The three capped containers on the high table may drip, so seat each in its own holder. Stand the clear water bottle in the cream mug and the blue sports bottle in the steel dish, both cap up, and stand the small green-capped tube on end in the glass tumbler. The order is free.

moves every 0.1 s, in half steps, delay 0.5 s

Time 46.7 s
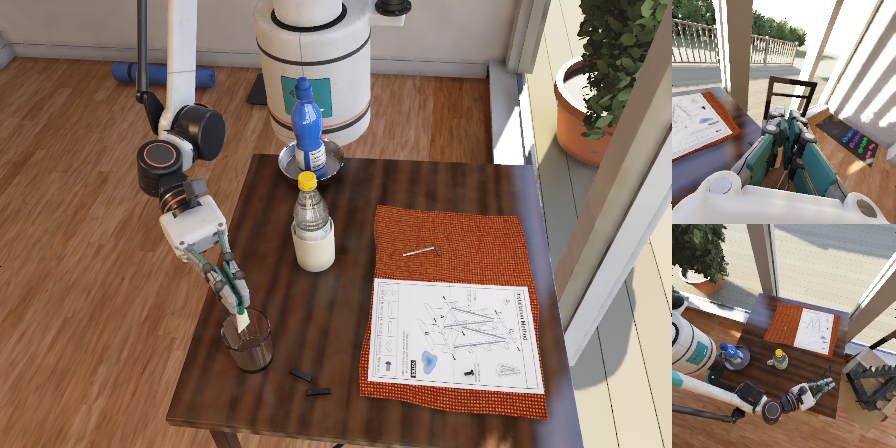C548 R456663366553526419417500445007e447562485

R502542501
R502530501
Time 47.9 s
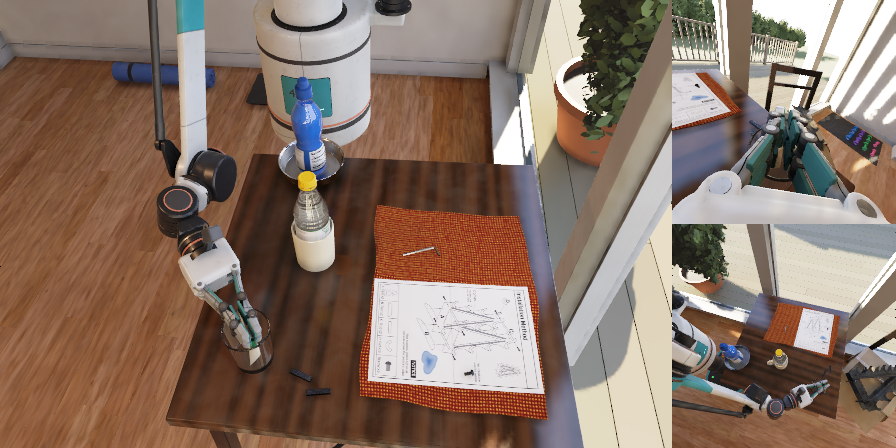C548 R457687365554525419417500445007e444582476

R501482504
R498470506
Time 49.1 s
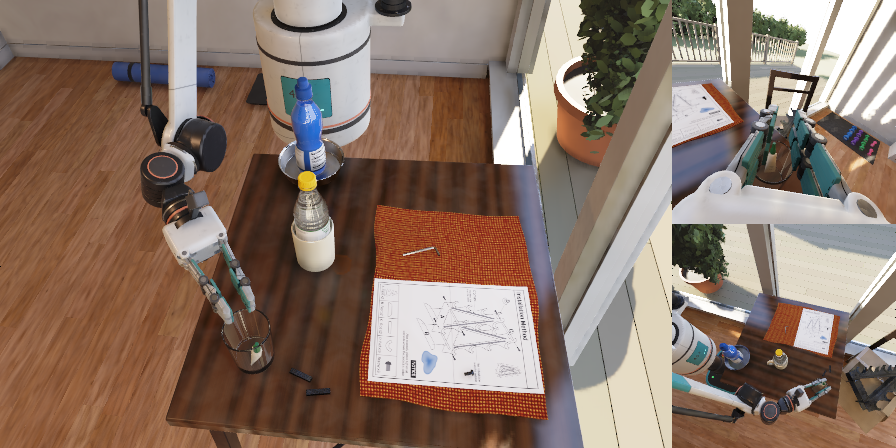C548 R453668371553527420417500445049e444562486

hold
hold
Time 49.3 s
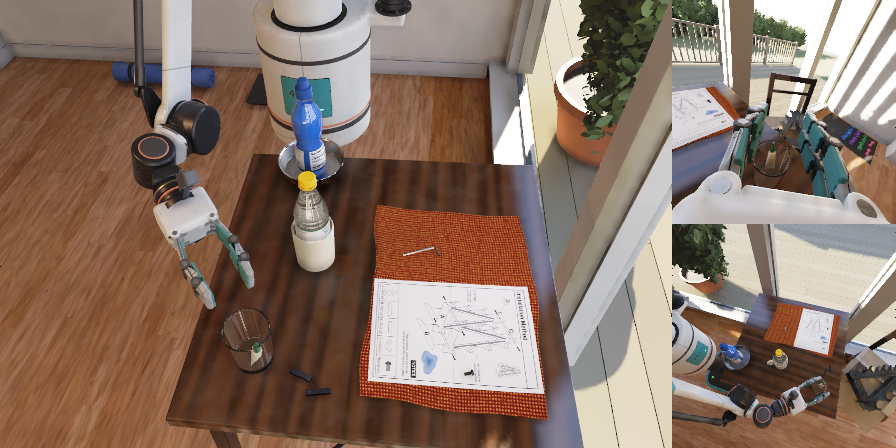C548 R450664375553526420417500445060e443560488

hold
hold
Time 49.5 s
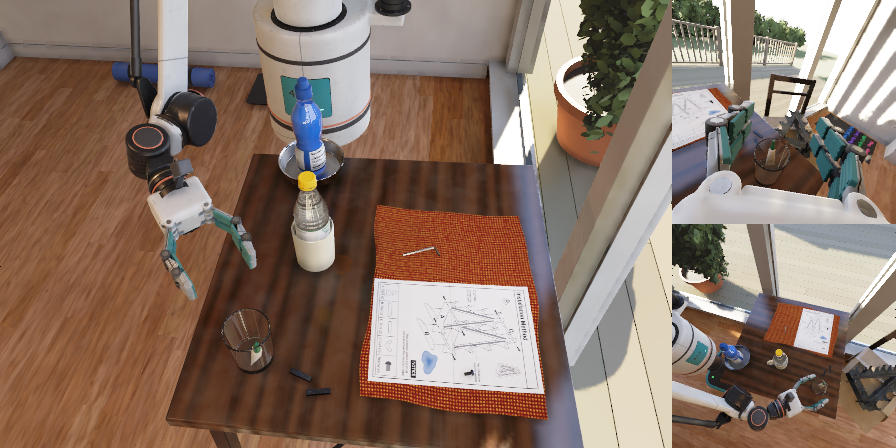C548 R449662377553526419417500445090e442558490

hold
hold
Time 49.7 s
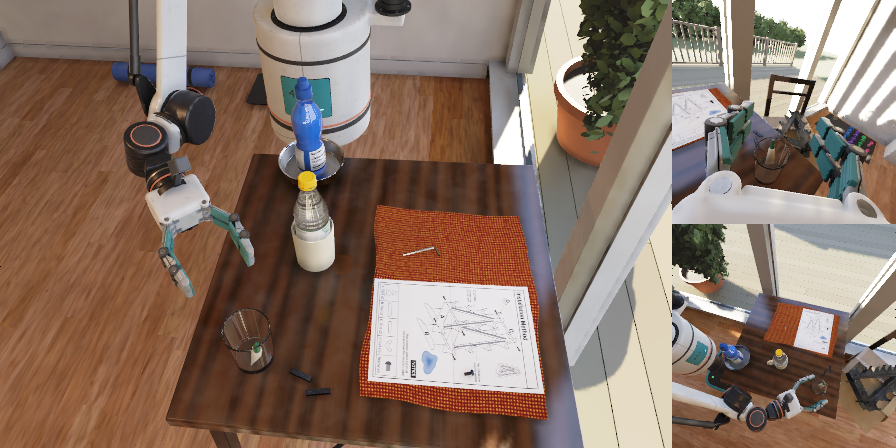C548 R448662377553526419417500445090e442558490

hold
hold
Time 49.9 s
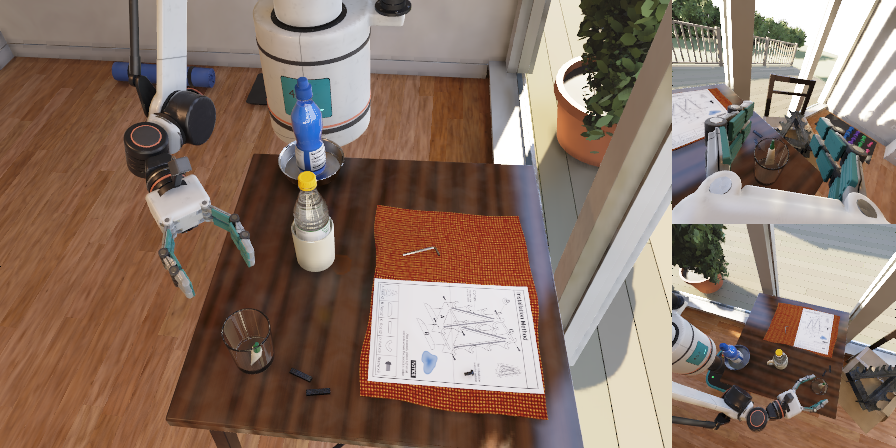C548 R448662377553526419417500445090e442558490

hold
hold
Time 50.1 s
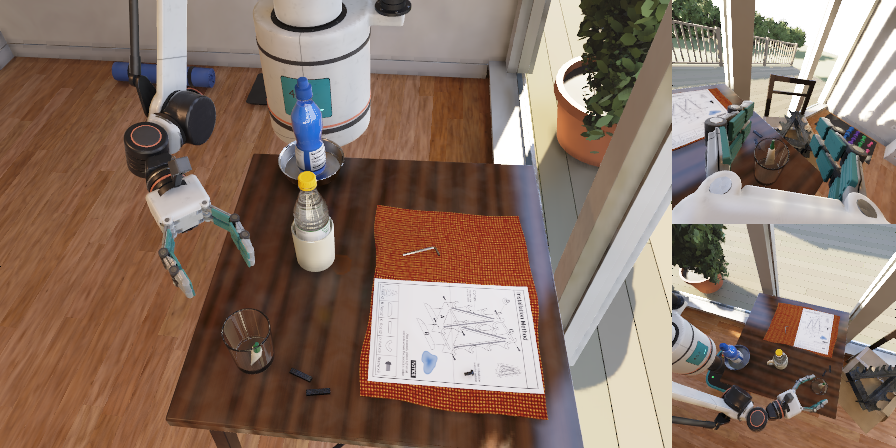C548 R448662377553526419417500445090e442558490

hold
hold
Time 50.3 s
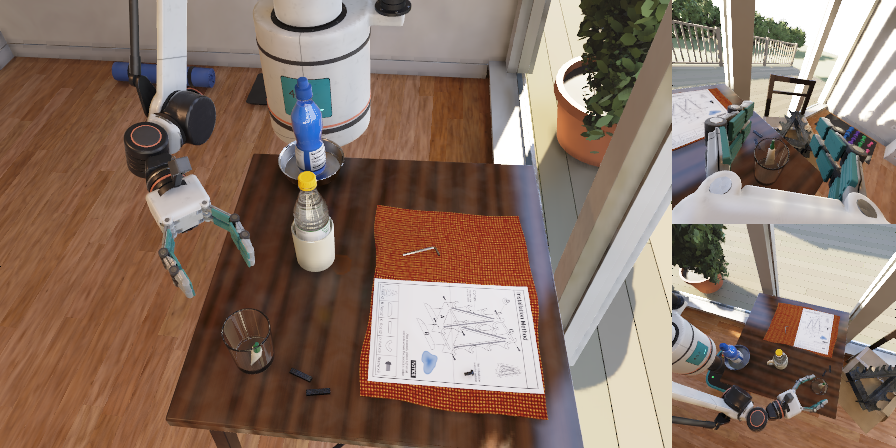C548 R448662377553526419417500445090e442558490

hold
hold
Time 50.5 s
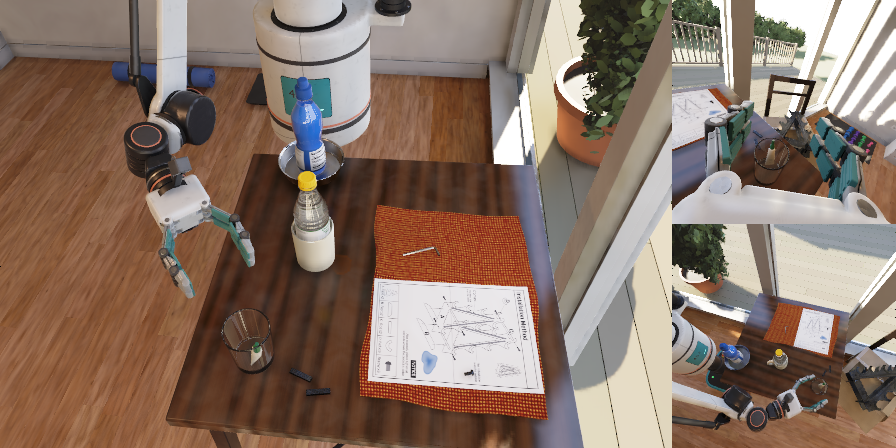C548 R448662377553526419417500445090e442558490

done
